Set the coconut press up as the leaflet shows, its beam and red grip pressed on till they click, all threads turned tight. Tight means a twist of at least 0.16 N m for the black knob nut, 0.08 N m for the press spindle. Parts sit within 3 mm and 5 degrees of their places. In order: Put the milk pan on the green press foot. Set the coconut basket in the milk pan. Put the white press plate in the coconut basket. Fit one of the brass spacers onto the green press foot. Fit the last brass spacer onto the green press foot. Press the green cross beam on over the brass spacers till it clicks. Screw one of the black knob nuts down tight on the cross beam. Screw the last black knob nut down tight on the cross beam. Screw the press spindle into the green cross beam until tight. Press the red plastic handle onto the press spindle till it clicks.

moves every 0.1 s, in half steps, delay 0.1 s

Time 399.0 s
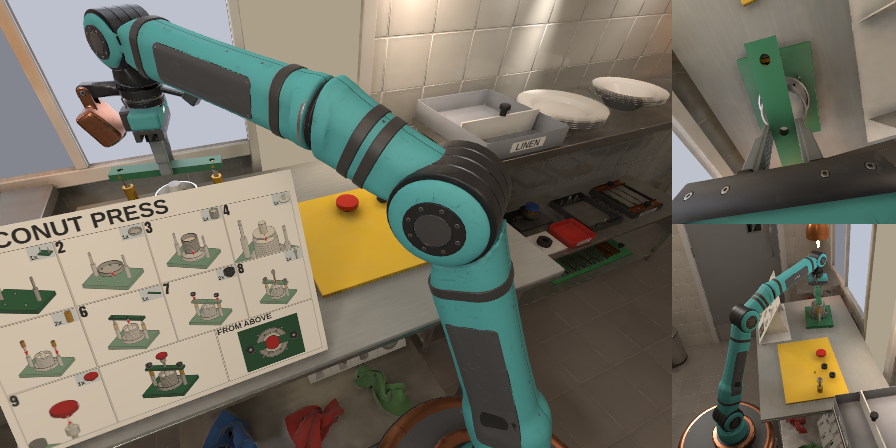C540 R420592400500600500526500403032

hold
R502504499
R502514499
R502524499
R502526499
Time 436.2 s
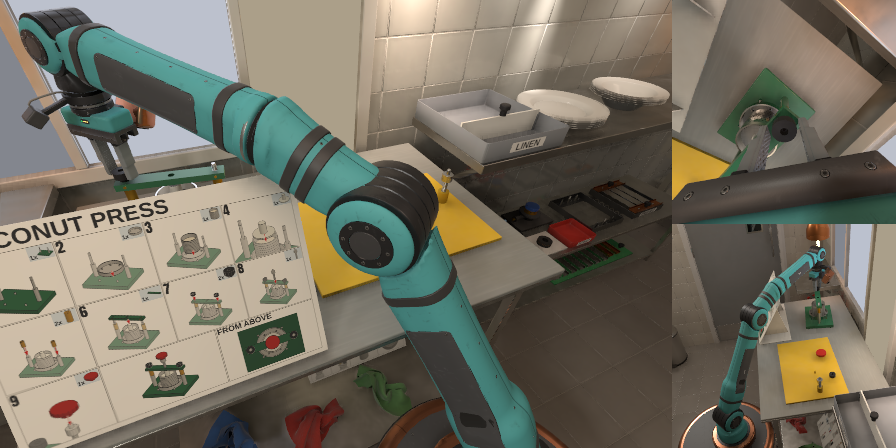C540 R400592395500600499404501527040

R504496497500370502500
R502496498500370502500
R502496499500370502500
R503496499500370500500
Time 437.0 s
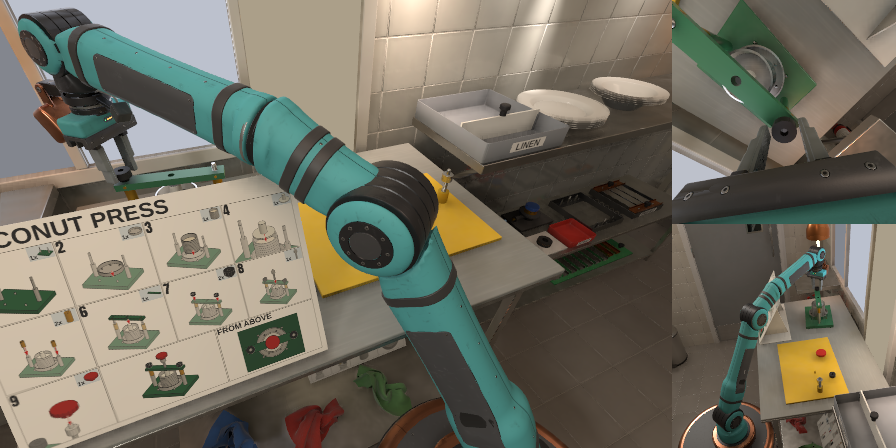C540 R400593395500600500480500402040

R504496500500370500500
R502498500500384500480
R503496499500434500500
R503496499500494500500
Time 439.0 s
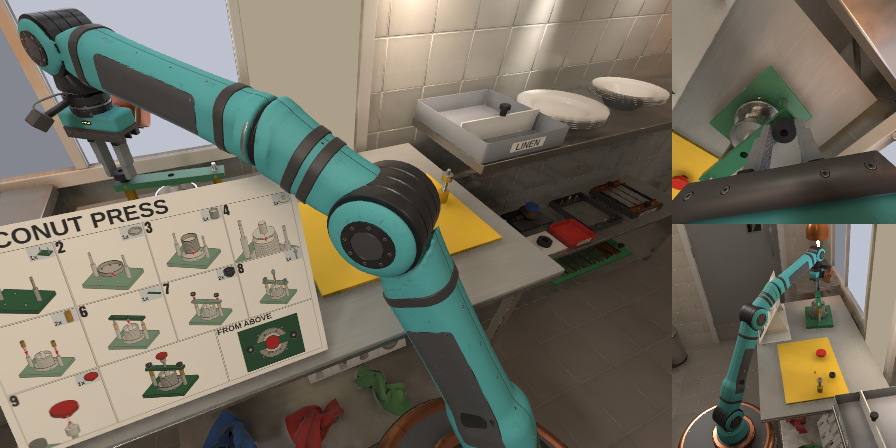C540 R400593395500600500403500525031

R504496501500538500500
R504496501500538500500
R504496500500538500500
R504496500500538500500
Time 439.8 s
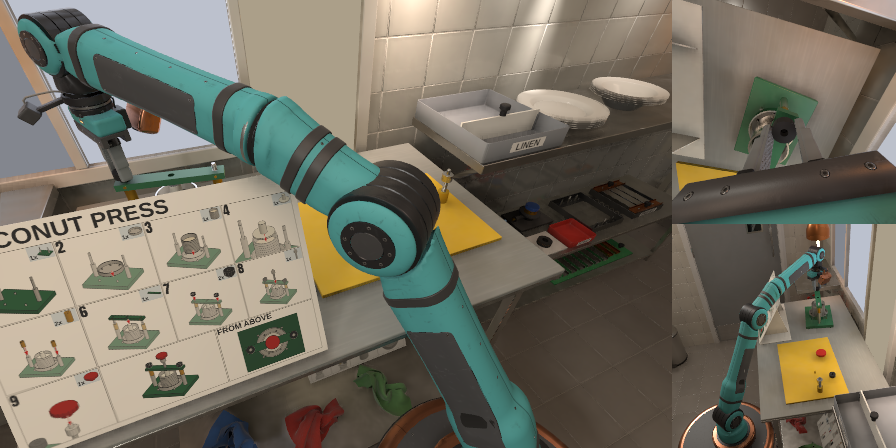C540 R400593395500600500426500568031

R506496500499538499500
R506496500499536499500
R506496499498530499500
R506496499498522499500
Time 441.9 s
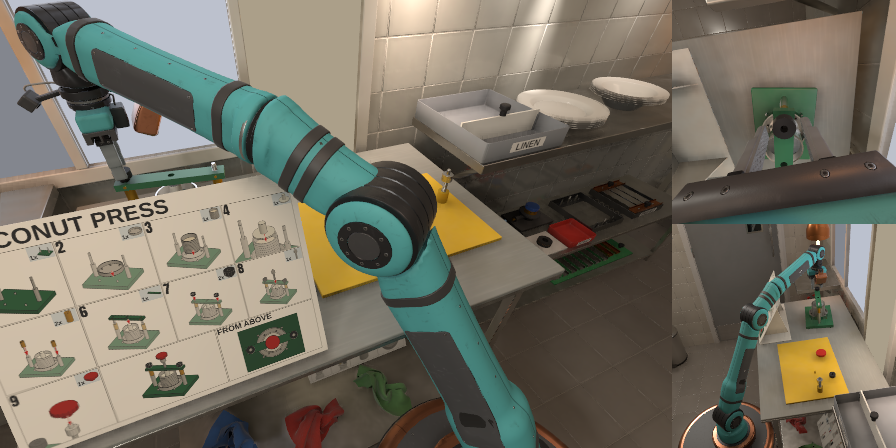C540 R400589395500600500453500588046

R590470528500486500500
R613492536500478500500
R624510541500474500500
R626516540502472501500
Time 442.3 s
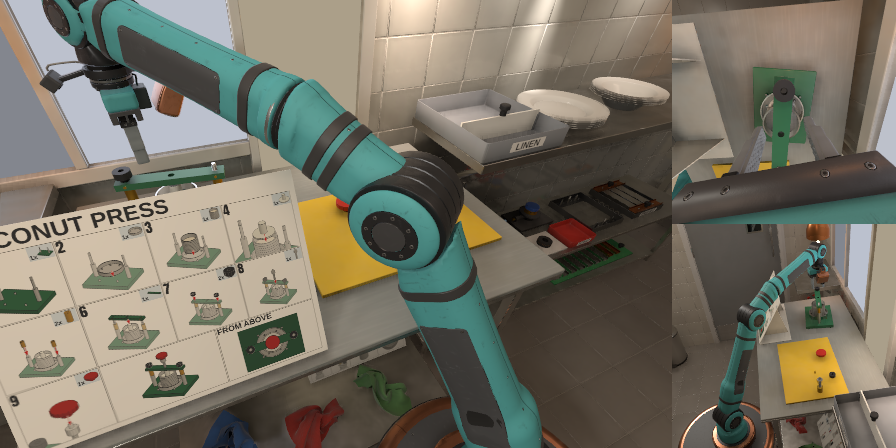C540 R413583399500600500446500584054

R626520540502470501500
R626520540502466501500
R628522541500464500500
R628522540501464499500
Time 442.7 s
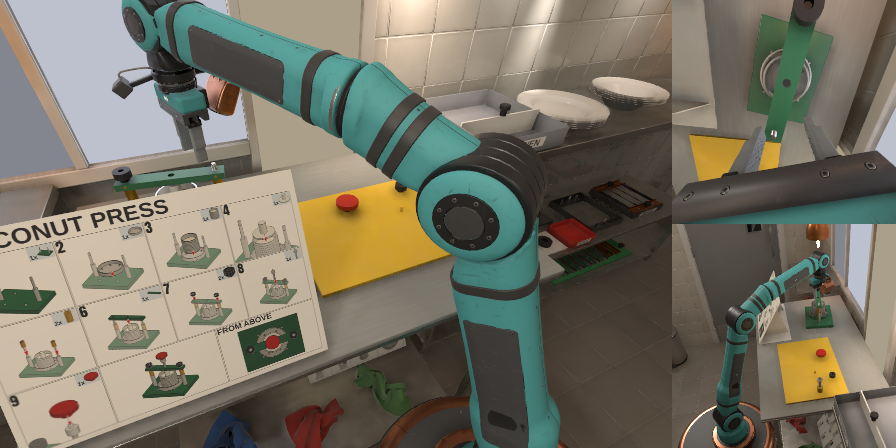C540 R436587407499600500431500572054

R627522540501464499500
R627520541502462499500
R627520541502462499500
R626522540502462499500
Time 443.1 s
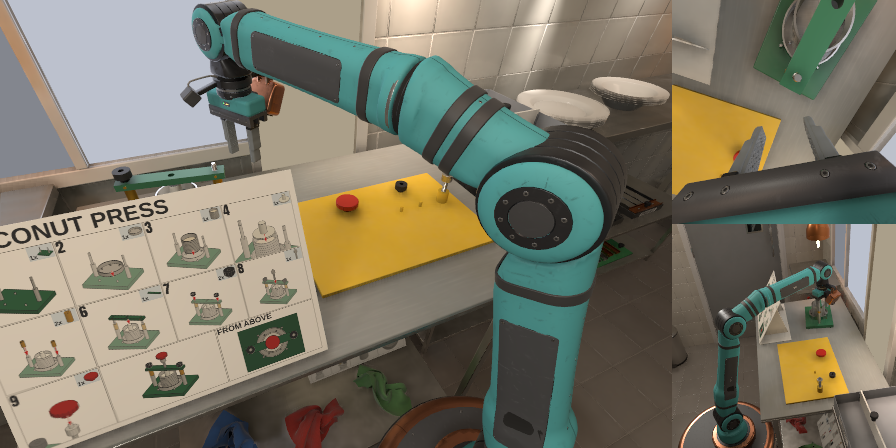C540 R459592414499600500416500554054

R627522539502460499500
R626522539500460500500
R626522539500460500500
R627522540502462499500
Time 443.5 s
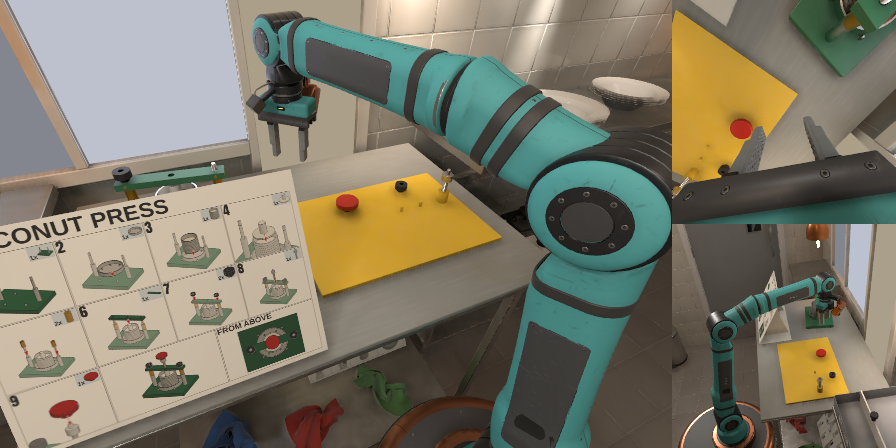C540 R481597422500600500405500531054

R627522541502462499500
R626520540502462500500
R627522541500464498500
R625524541500466498500
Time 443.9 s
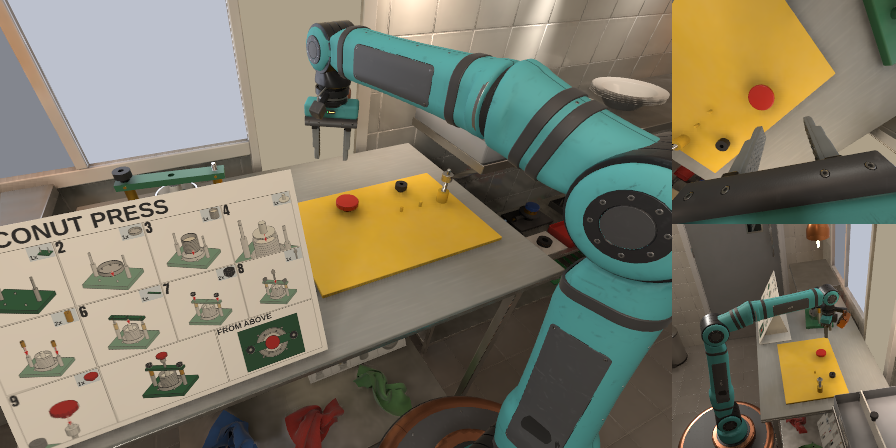C540 R504601430499600500400499507054

R625528540502468498500
R623530538502468500500
R617532536502472500500
R608536535500476498500
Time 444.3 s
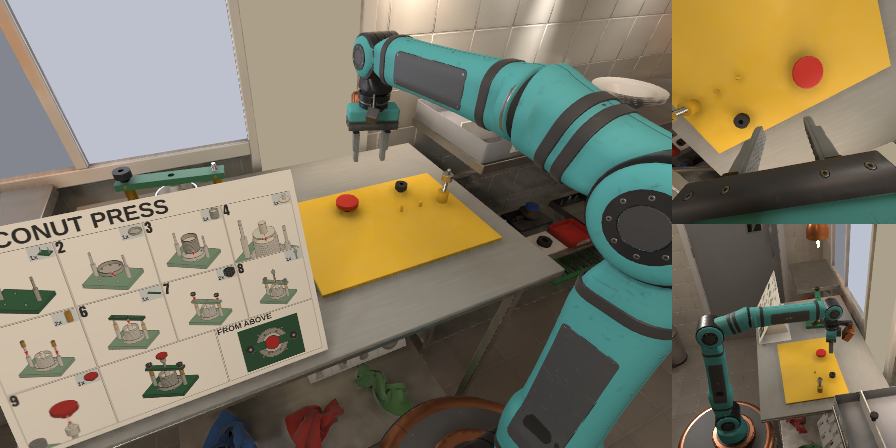C540 R527606437499600500401499486054

R590538529500480498500
R571540522500484498500
R544538513
R525532507502496499500
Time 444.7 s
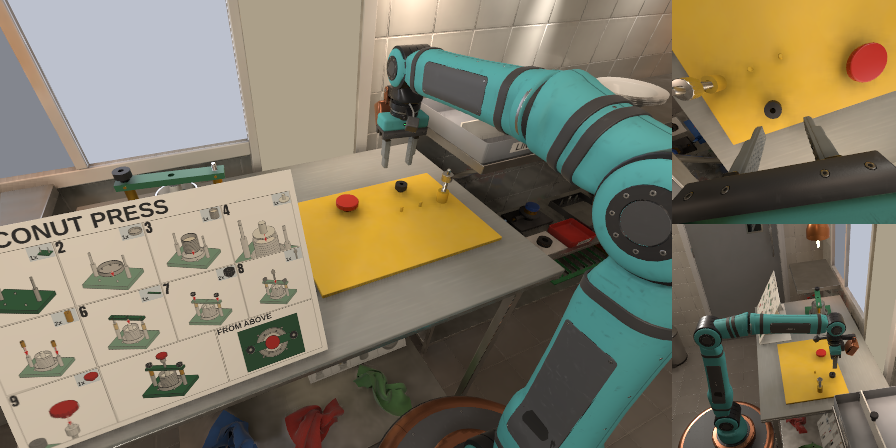C540 R544614443499600499404499473054

R508520500
R502508499
R501500498500500500500
hold
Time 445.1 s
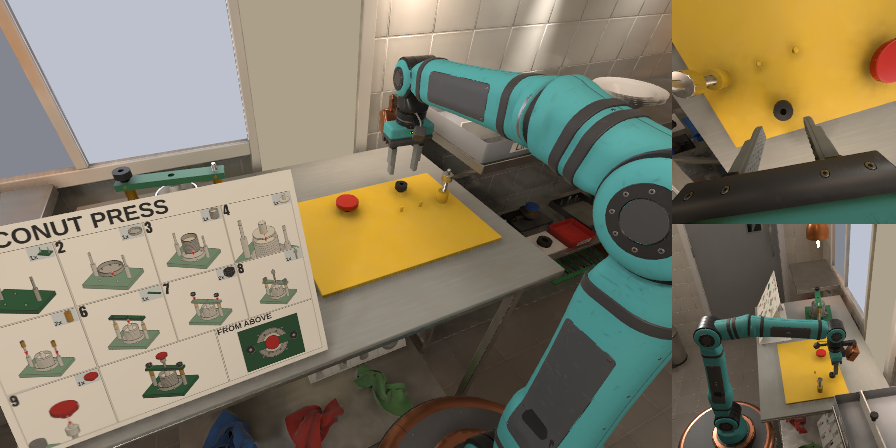C540 R547618444500600500404500471054

hold
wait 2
R499498498
R497498497
hold
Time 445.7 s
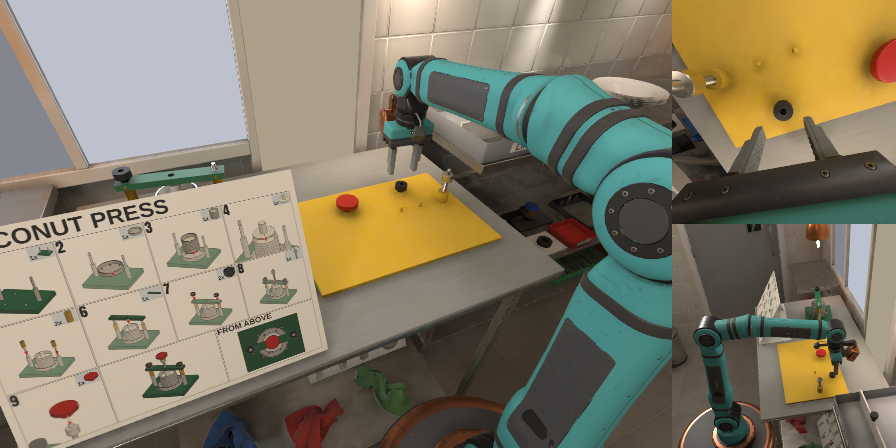C540 R547618444500600500404500471054

hold
hold
R503514489
R506532481500502500500
R506542481
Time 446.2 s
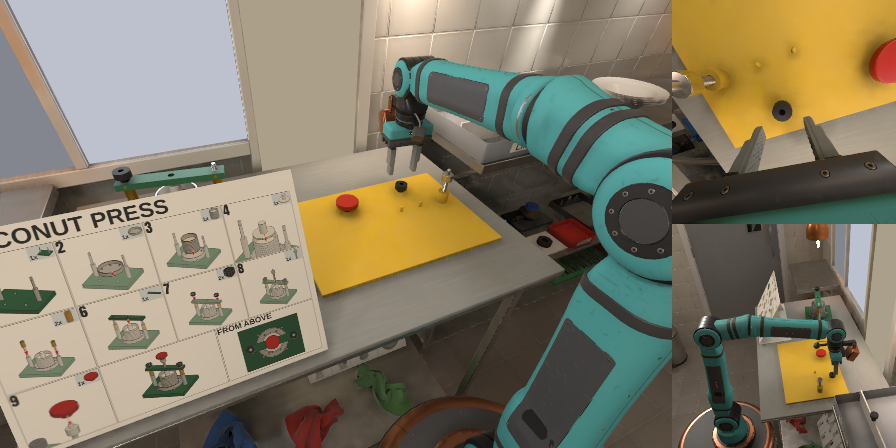C540 R547619444500600500404500471054

R503540489
R502534494
R501526498
R501514498
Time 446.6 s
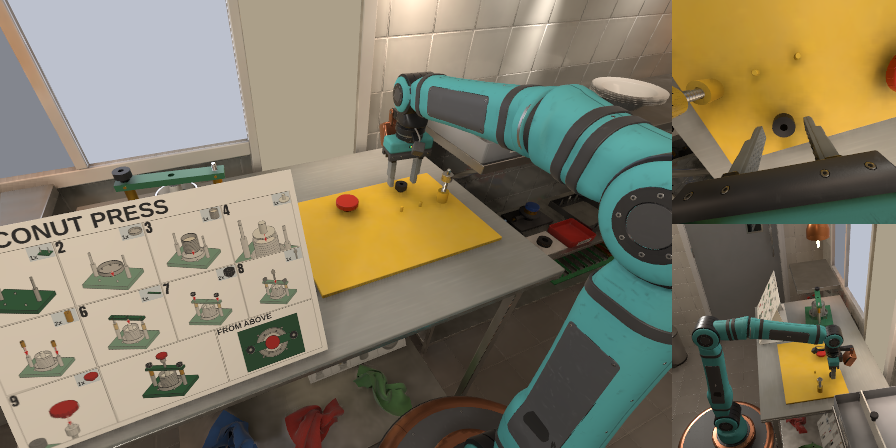C540 R548627441500600500404500472054

hold
R501500498
R501498498500500500468
hold
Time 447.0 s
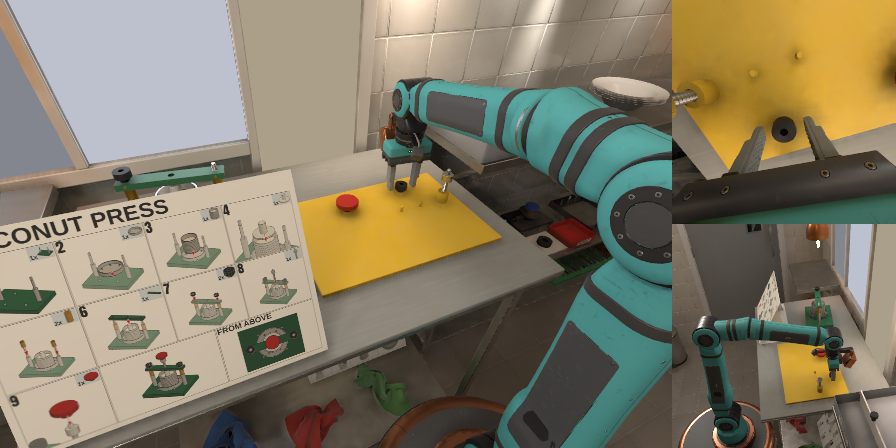C540 R548629441500600500404500472054

hold
hold
hold
hold
R495478496500498500504
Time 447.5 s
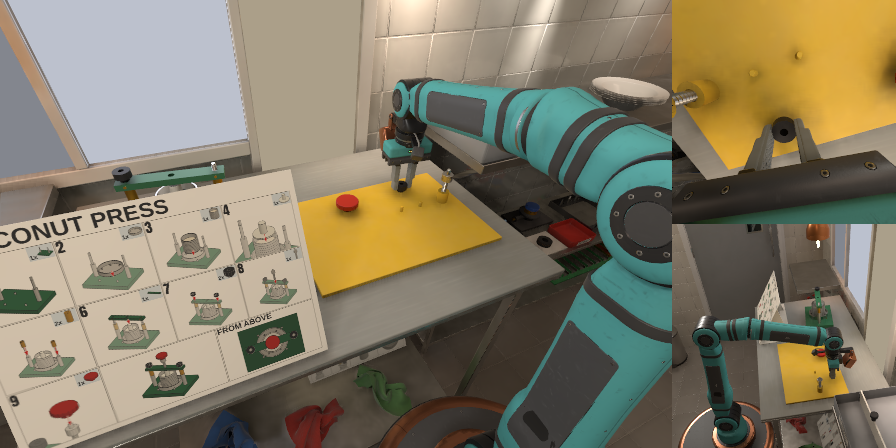C540 R548629441500600500404500472029

R485458494500492500500
R459444484500472500500
R432442475500450500500
R406444466500426500500
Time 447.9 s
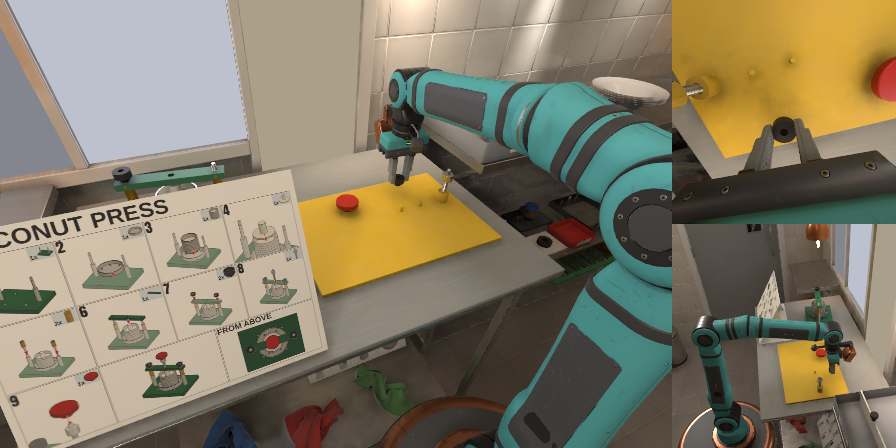C540 R543622440500600500408500462029

R394446463499412502500
R390448461499402502500
R393452461499396502500
R397454462498394501500
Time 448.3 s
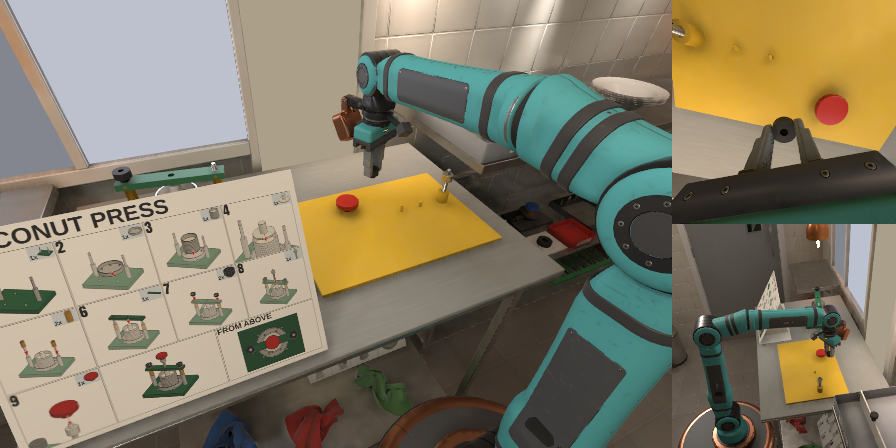C540 R524613434501600500442500419029

R401456464498392501500
R403458467498394501500
R406460468500394502500
R409460467500394502500
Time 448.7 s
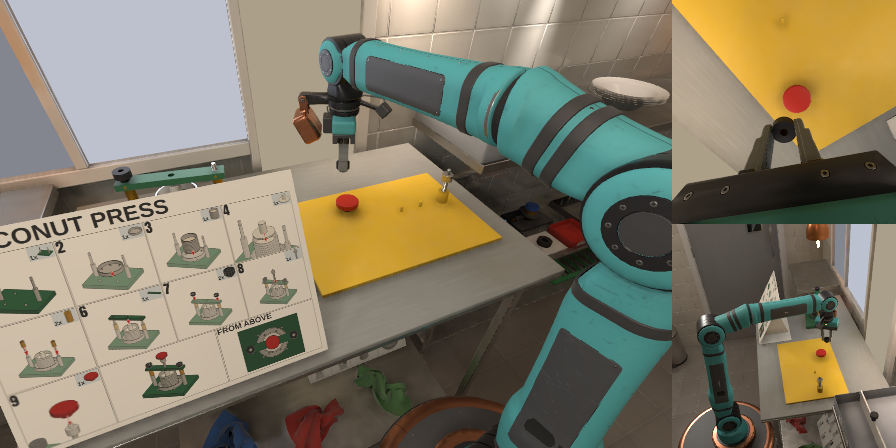C540 R506605427501600500505500400029

R410460468500392502500
R410460467499394502500
R409462467497394501500
R408460466499394502500
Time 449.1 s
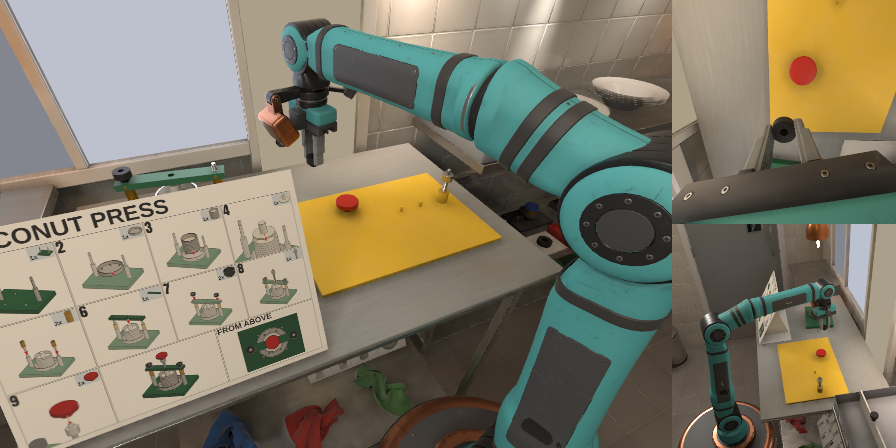C540 R489598422500600500567500425029

R405460466500394500500
R403458466500394500500
R400458463500394500500
R395458463498396501500
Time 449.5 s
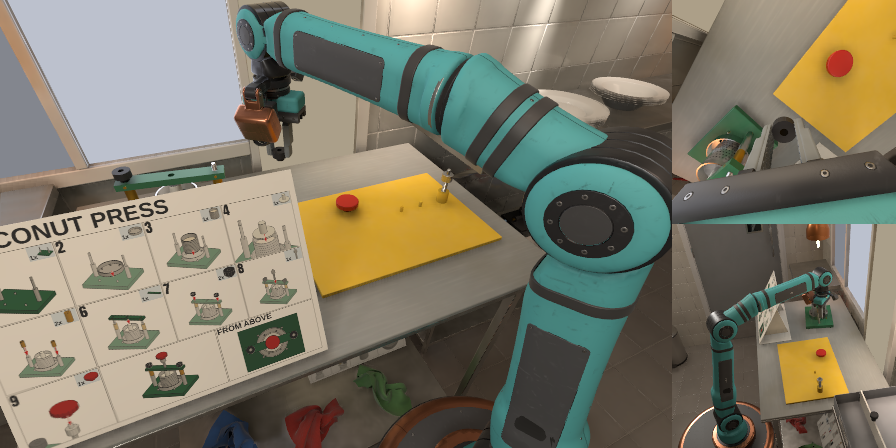C540 R471591416501600500599500483029

R392458461498398502500
R395462461500408502500
R404468464500422502500
R420482469500442500500
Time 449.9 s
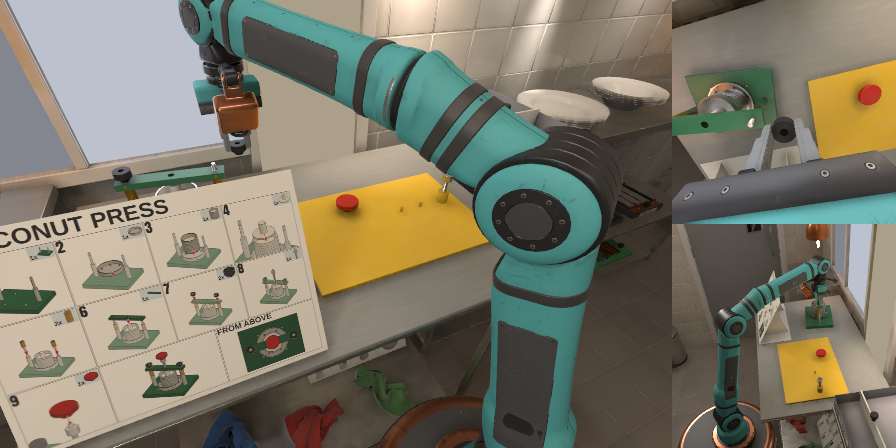C540 R452584409500600500590500544029

R437496477500462500500
R464512485500480500500
R488518493
R500516497
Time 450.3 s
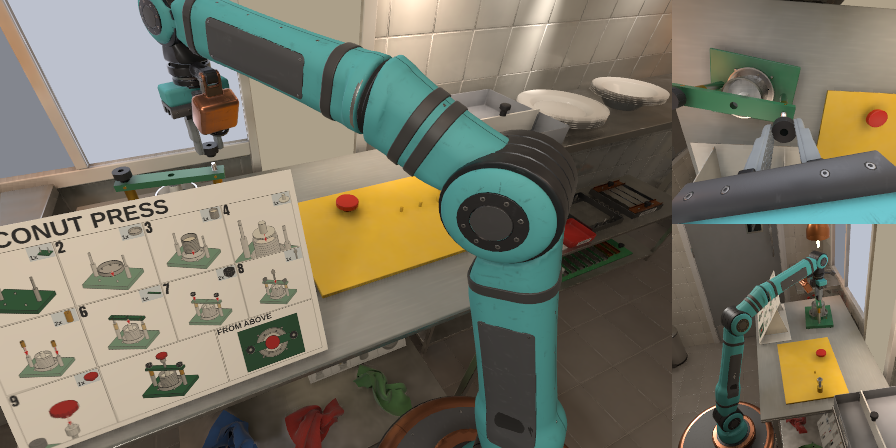C540 R441584405501600500578499563029

R503510500
R503504500
hold
hold
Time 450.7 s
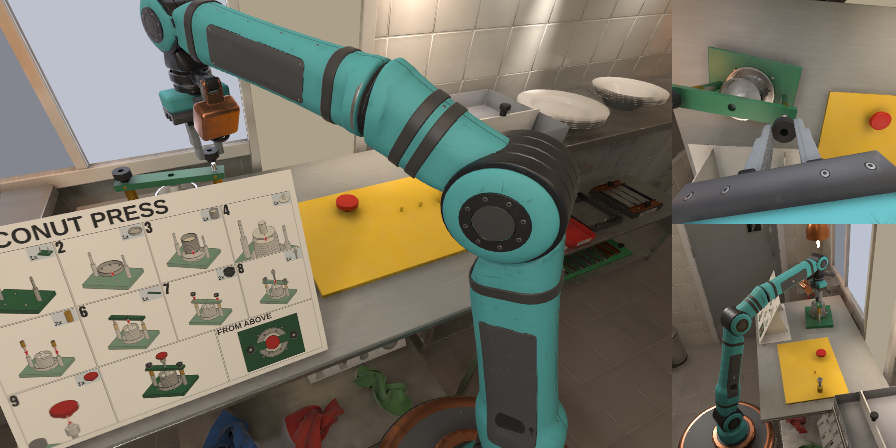C540 R441587405500600500577500563029

hold
hold
hold
R506496499
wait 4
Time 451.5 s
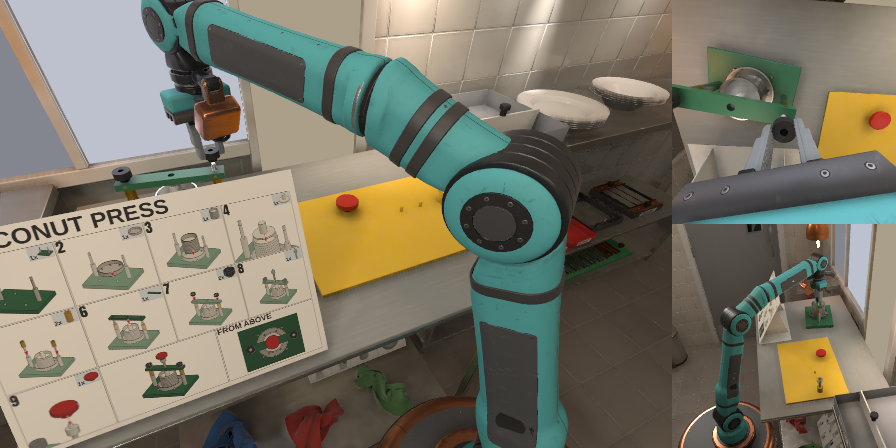C540 R441587405500600500577500563029

R501500498
R501502498500500503500
R501506498
R503510500
R503514500
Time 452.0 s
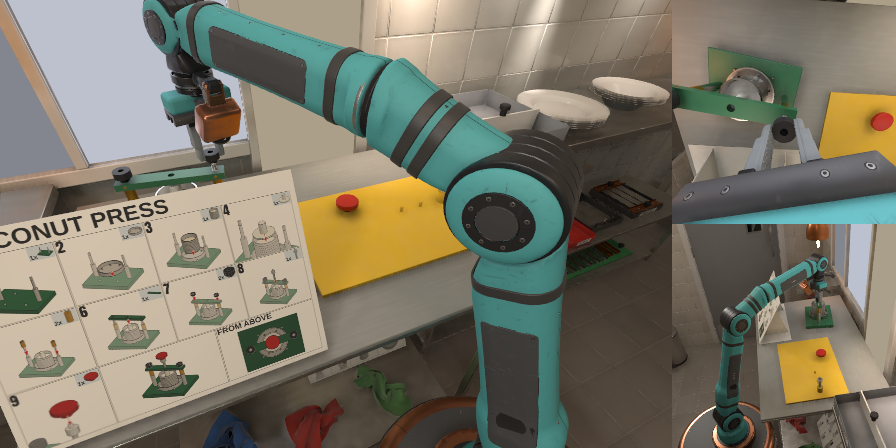C540 R441588405499600500577500563029

R503516500
R503512500
R504508498
R504502498500510500500
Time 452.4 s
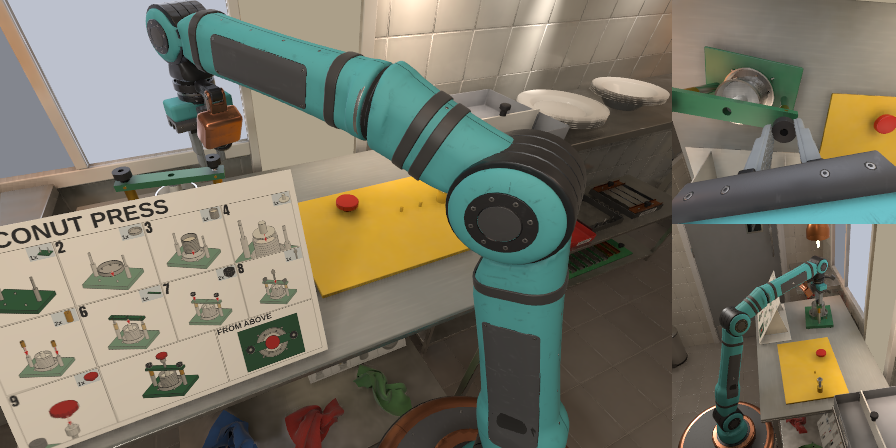C540 R441591406499600500577500563029

R504500498500528500500
R504500498500566500500
R503500500500600500500
R503500499498624499500
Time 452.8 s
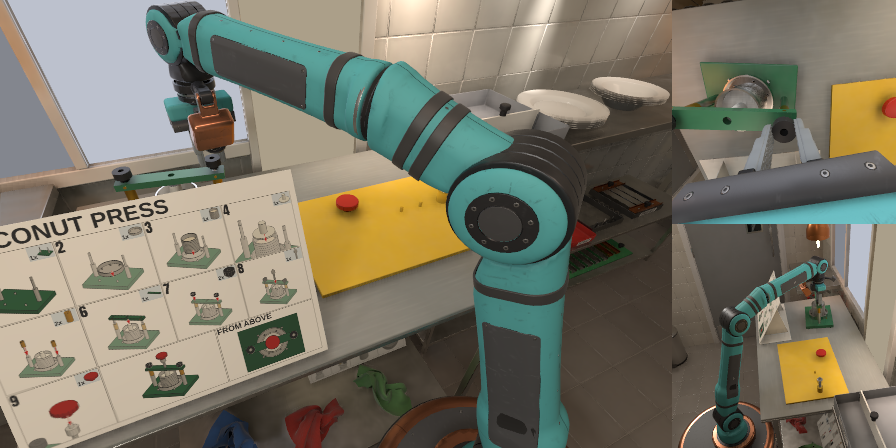C540 R441591406499600500591500542029

R504500499498630499500
R504500499498632500500
R504500498498632500500
R504500499498634501500
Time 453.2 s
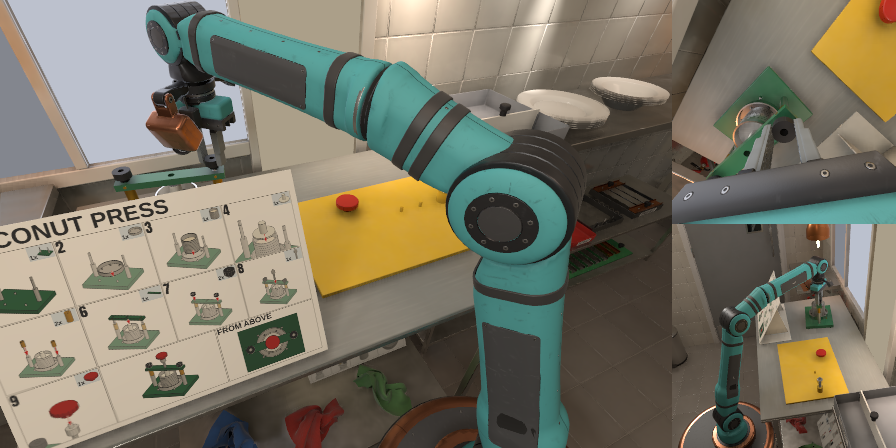C540 R441591406500600500593500463029

R504500498498634501500
R504500499498632501500
R504500498499632502500
R504500497500632500500
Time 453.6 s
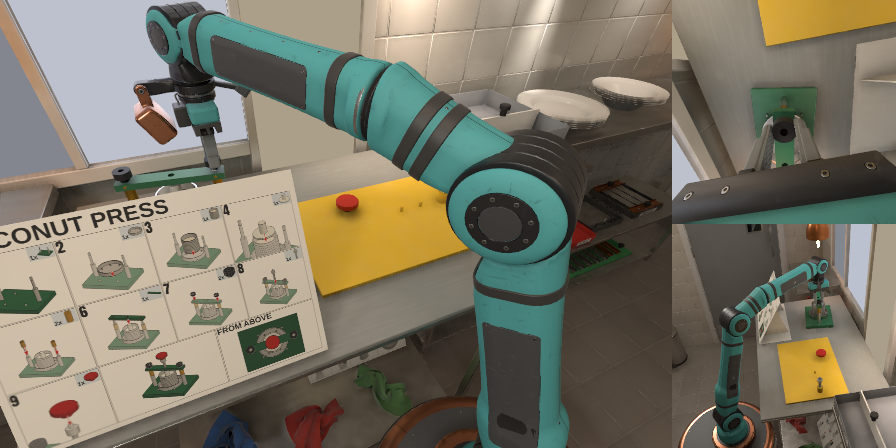C540 R441591405500600500535500406029

R505500497498634499500
R504500498498634500500
R504500497498634500500
R504500499498632501500
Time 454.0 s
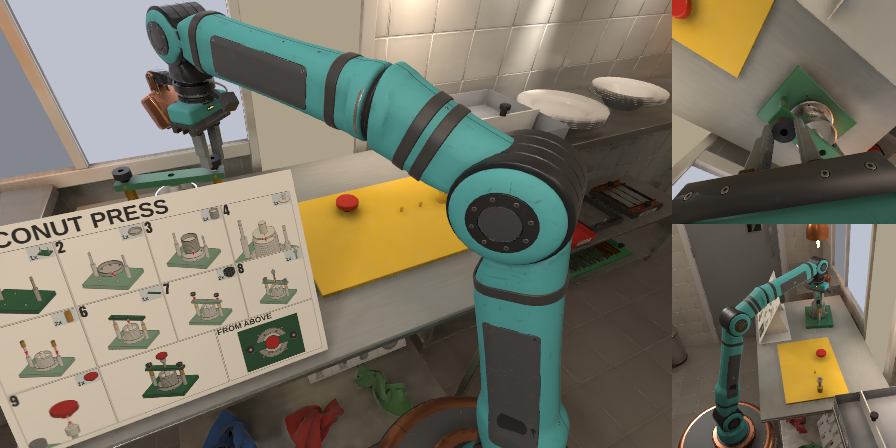C540 R441591405500600500454500411029

R503500498498632501500
R503500497499632501500
R504500498500634500500
R503500497500634500500
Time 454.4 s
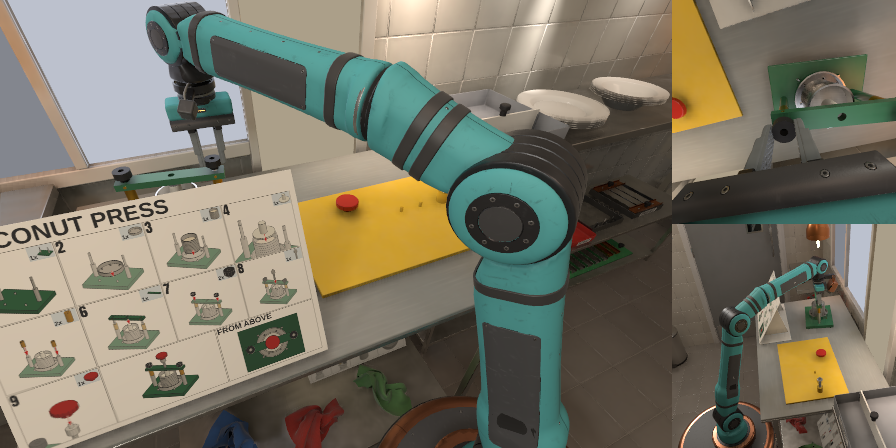C540 R441591405500600500404500473029

R502500498498632500500
R502500498498632500500
R504500499498632501500
R504500498498634501500
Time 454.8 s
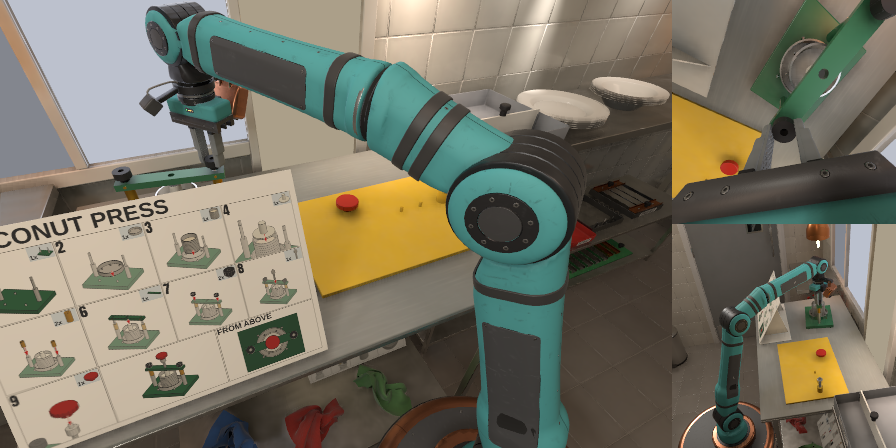C540 R441591405500600500415500553029

R503500498498634501500
R503500500500632500500
R503500499500632500500
R502500499498632499500
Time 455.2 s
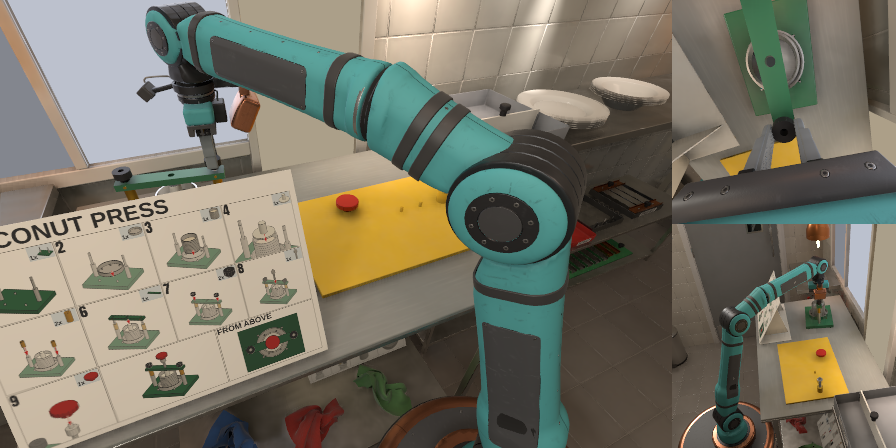C540 R441591405500600500482500598029

R502500498498600500500
R504500497500556500500
hold
R504500499
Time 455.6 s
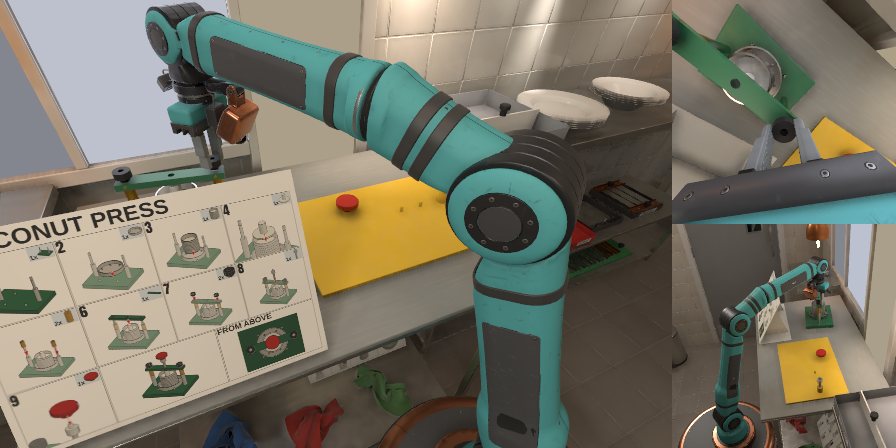C540 R441591405500600500536500593029

hold
R504496499
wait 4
R504498499500488500511
R504500499500470500500
R502500499500434500500
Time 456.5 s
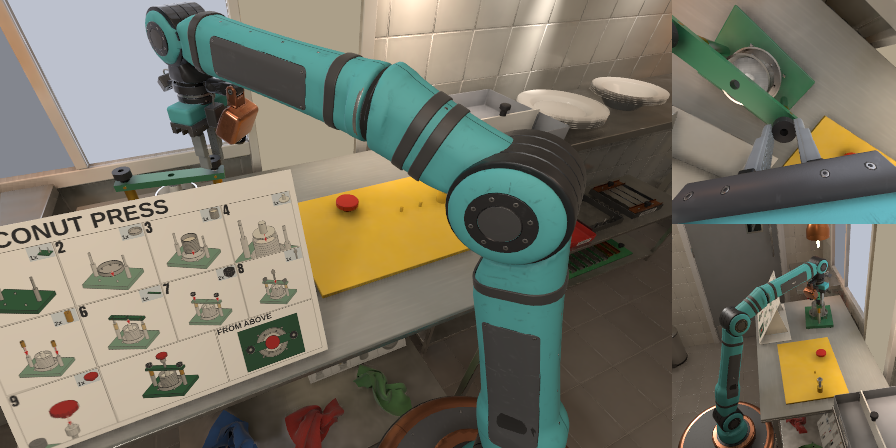C540 R441591405500600500535500594035

R501498497500400500500
R502498498500378500500
R504498498500370500500
R504498499500368502500
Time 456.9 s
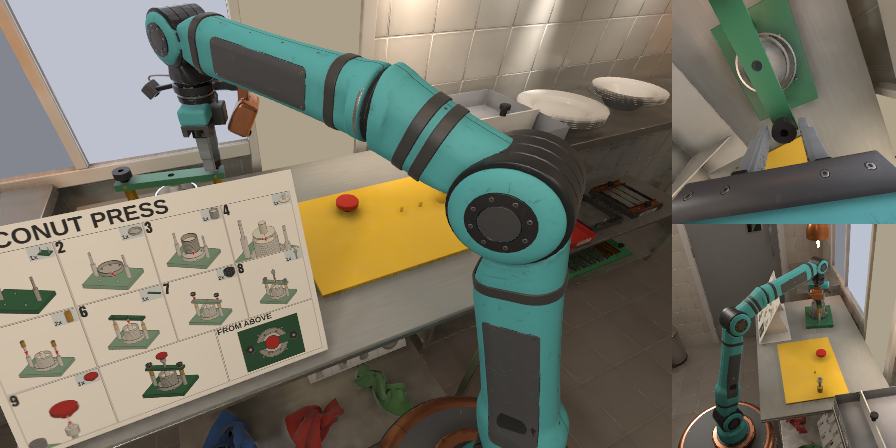C540 R441592405500600500482500598040

R504496500499366502500
R504496498502368501500
R503496497501368501500
R502498499501368502500
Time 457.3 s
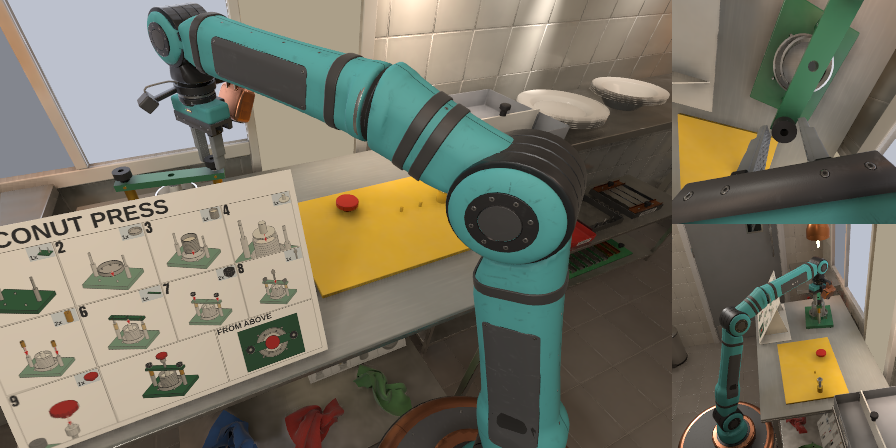C540 R441592405500600499415500553040

R502496499501368502500
R502498500502368500500
R504496498502368500500
R502496499502368501500
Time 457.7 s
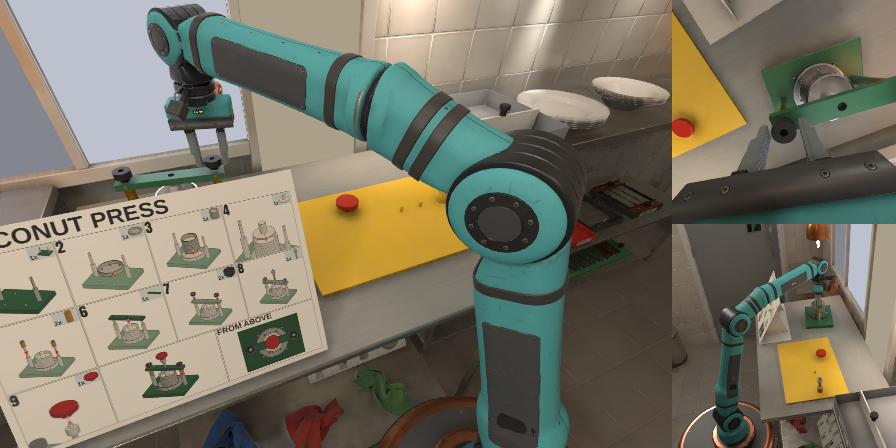C540 R441592405500600500404500472040

R503496499499368502500
R503498500500368500500
R504498499500368500500
R504498498500368500500
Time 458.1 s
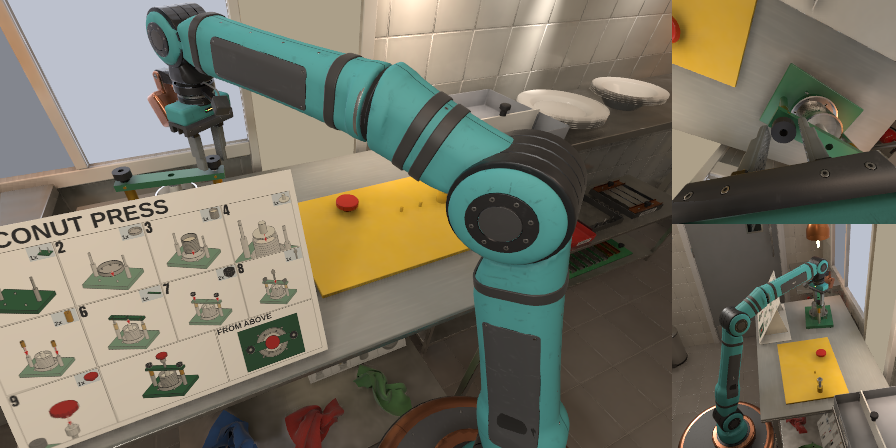C540 R441592405500600500456500410040

R503496497500368502500
R502496498500368502500
R502496498500368500500
R502496501500368500500
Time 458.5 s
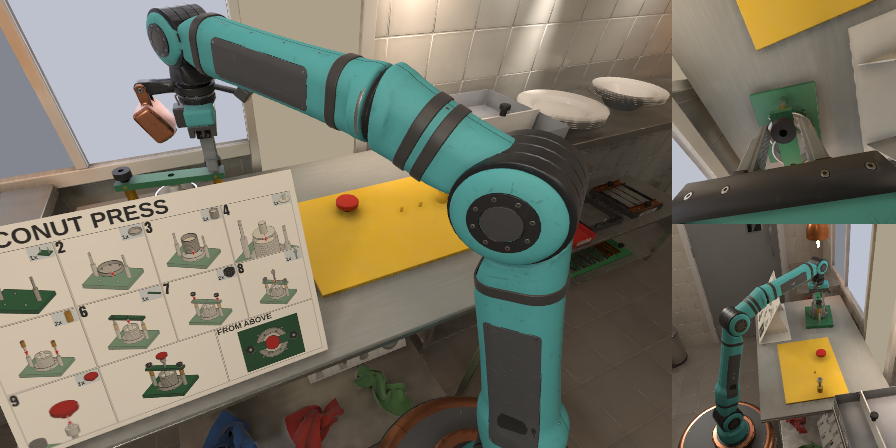C540 R441592405499600500537500407040

R503498499500368500500
R503498500500368500500
R503496498500368500500
R502496499500368500500
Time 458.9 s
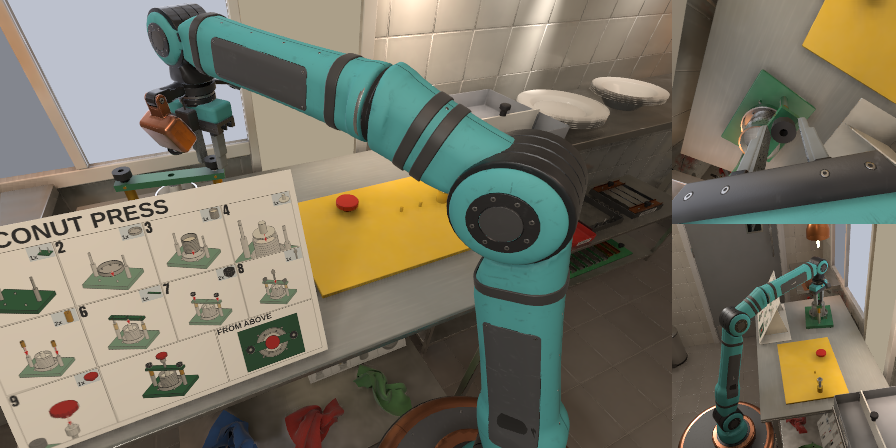C540 R441592405500600500594500465040

R502496500500368500500
R502498498500370500484
R502498499500408500500
R504498497500466500500
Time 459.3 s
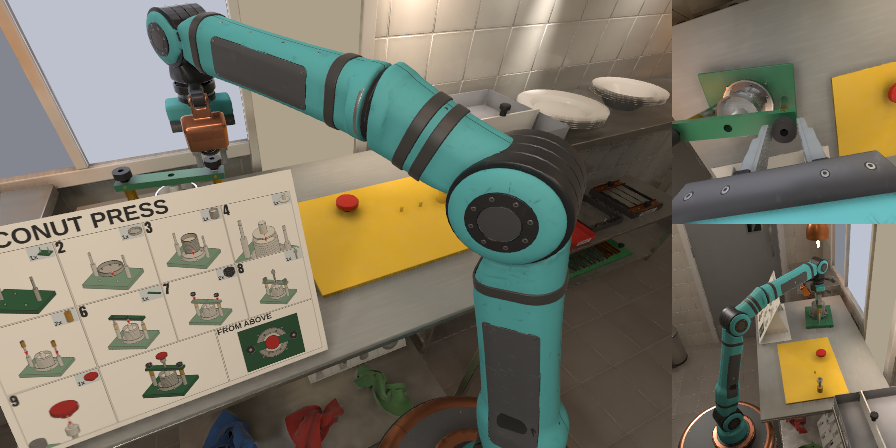C540 R441592405500600500589500546029

R504498498500536500500
R504498498500588500500
R504498498500620500500
R503498497500630500500
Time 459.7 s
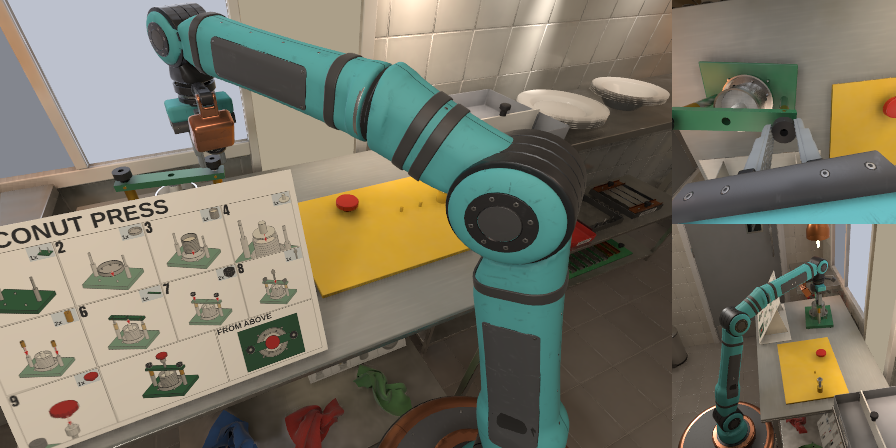C540 R441592405500600500591500541029

R502498498500634500500
R504498498500634500500
R504498497500634500500
R504498498498634501500
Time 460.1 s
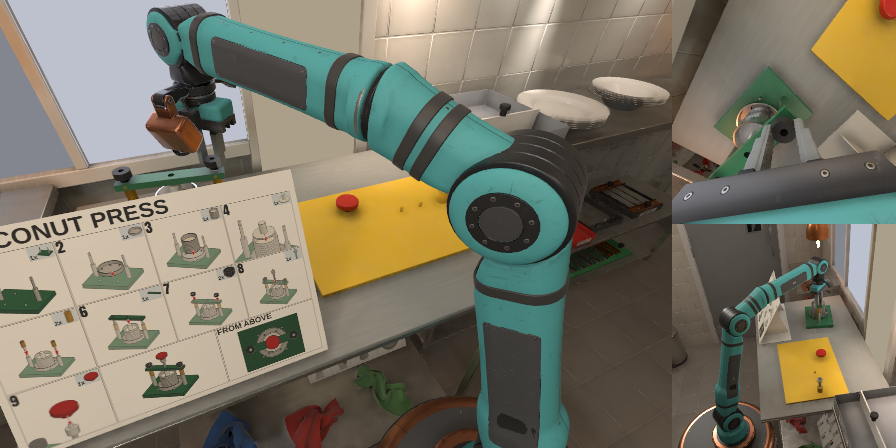C540 R441592405499600500592501461029

R503498498498634501500
R503498497499632499500
R504498498498632499500
R503498497498632499500
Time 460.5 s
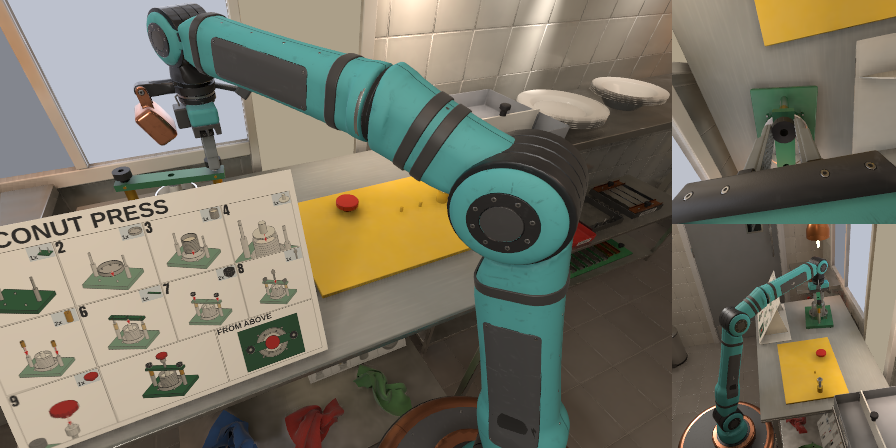C540 R441592405500600500532500405029

R502498498498632500500
R504498498498632500500
R503498497498632501500
R504498498498632501500
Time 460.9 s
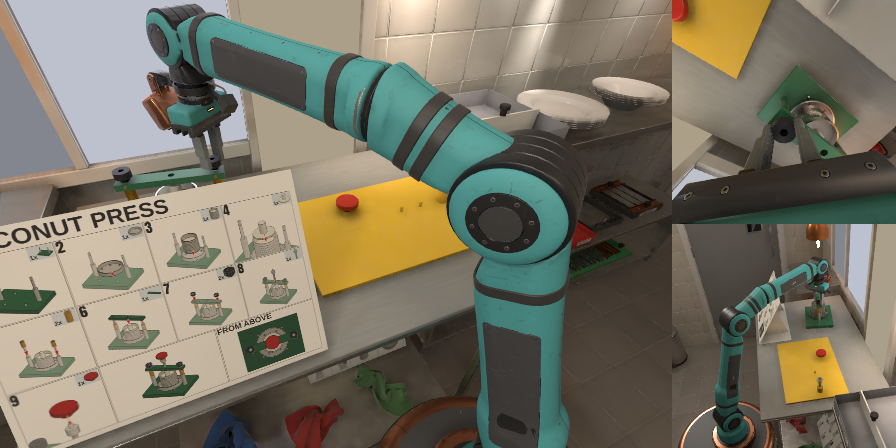C540 R441592405500600500452500412029

R503498497498632501500
R504498498499632502500
R504498497499634502500
R502498499498634501500
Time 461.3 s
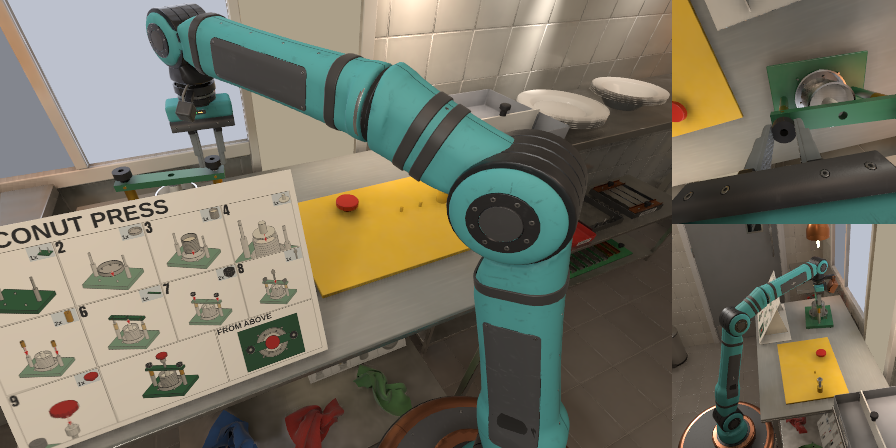C540 R441592405500600500403500477029

R502498498498632500500
R504498497498632500500
R504498498498632501500
R503498498498632501500
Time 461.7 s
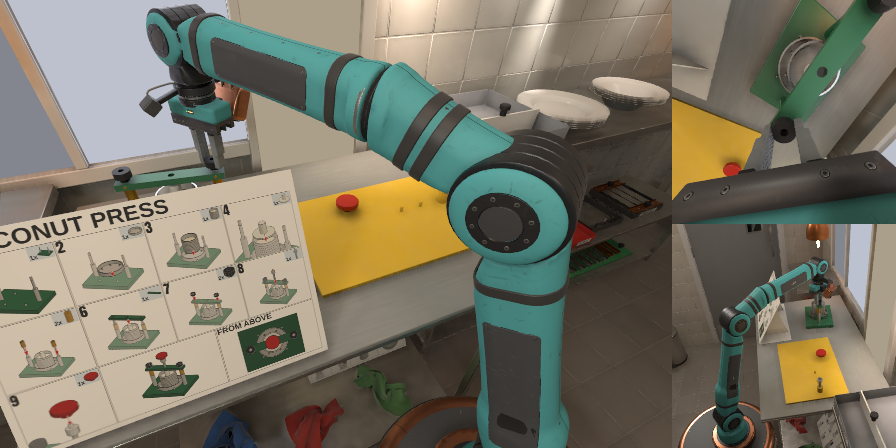C540 R441592405500600500418500557029

R504498498499632501500
R504498498500632500500
R503498499498632499500
R502498498498612500500
